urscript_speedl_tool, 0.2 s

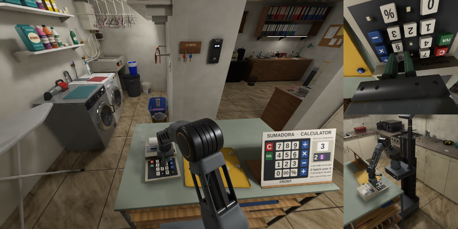R -38 649 454, 0 100 0, -99 0 -15, 18. Base. Camera 702, 0 57 82, 100 0 0

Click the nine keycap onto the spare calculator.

speedl(in_tool([-0.005, -0.001, -0.005, 0.00, 0.00, 0.00]), a=5)
rq_move(166)
set_base([0.000, 0.000, 0.00])
